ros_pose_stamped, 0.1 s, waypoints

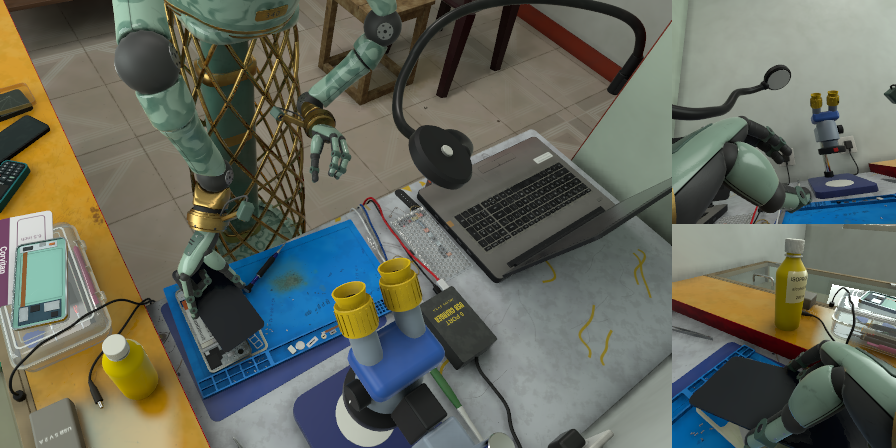R 428 -267 821, 60 15 -79, 9 -99 -12, 51, tips 13 -4 105, 12 82 106, 5 38 53. L 324 1 882, 72 -57 -40, -63 -29 -72, 39, tips 12 -13 105, 18 -65 105, 3 -65 105. Camera 798 -366 1534, -45 40 -80, 54 83 11
right_pose: {position: {x: 0.4279, y: -0.2672, z: 0.8212}, orientation: {x: -0.945, y: -0.026, z: -0.319, w: 0.072}}
right_gripper: {position: 0.0509}
right_thumb: {thumb_x: 0.0130, thumb_y: -0.0037, thumb_z: 0.1051}
right_index: {index_x: 0.0125, index_y: 0.0819, index_z: 0.1059}
right_middle: {middle_x: 0.0051, middle_y: 0.0376, middle_z: 0.0528}
left_pose: {position: {x: 0.3243, y: 0.0014, z: 0.8822}, orientation: {x: -0.591, y: 0.591, z: -0.545, w: 0.065}}
left_gripper: {position: 0.0394}
left_thumb: {thumb_x: 0.0123, thumb_y: -0.0132, thumb_z: 0.1046}
left_index: {index_x: 0.0177, index_y: -0.0651, index_z: 0.1054}
left_middle: {middle_x: 0.0034, middle_y: -0.0653, middle_z: 0.1051}

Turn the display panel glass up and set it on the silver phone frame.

right_pose: {position: {x: 0.4365, y: -0.2871, z: 0.8152}, orientation: {x: -0.928, y: 0.043, z: -0.370, w: 0.018}}
right_gripper: {position: 0.0357}
right_thumb: {thumb_x: 0.0128, thumb_y: 0.0109, thumb_z: 0.1069}
right_index: {index_x: 0.0128, index_y: 0.0686, index_z: 0.1079}
right_middle: {middle_x: 0.0052, middle_y: 0.0376, middle_z: 0.0527}
left_pose: {position: {x: 0.3236, y: 0.0014, z: 0.8830}, orientation: {x: -0.592, y: 0.587, z: -0.549, w: 0.062}}
left_thumb: {thumb_x: 0.0125, thumb_y: -0.0136, thumb_z: 0.1046}
left_index: {index_x: 0.0176, index_y: -0.0652, index_z: 0.1054}
left_middle: {middle_x: 0.0034, middle_y: -0.0654, middle_z: 0.1051}
